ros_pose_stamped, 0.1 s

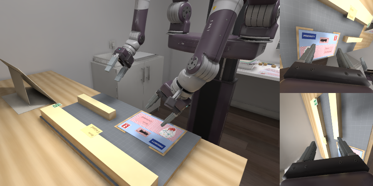R 479 -250 198, 74 4 -67, -67 -3 -74, 70. L 522 46 134, 9 -54 -84, 5 -84 54, 70. Base. Camera 923 337 438, -66 -62 -42, -69 72 2
right_pose: {position: {x: 0.4791, y: -0.2501, z: 0.1979}, orientation: {x: -0.663, y: 0.629, z: -0.277, w: 0.296}}
right_gripper: {position: 0.0700}
left_pose: {position: {x: 0.5222, y: 0.0465, z: 0.1339}, orientation: {x: 0.958, y: 0.036, z: 0.038, w: 0.283}}
left_gripper: {position: 0.0701}
base: {forward: 0.0000, left: 0.0000, turn_left: 0.000}

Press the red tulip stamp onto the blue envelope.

right_pose: {position: {x: 0.4788, y: -0.2502, z: 0.1979}, orientation: {x: -0.663, y: 0.629, z: -0.277, w: 0.295}}
left_pose: {position: {x: 0.5073, y: 0.0900, z: 0.1560}, orientation: {x: 0.958, y: 0.035, z: 0.032, w: 0.281}}
base: {forward: 0.0000, left: 0.0001, turn_left: 0.001}
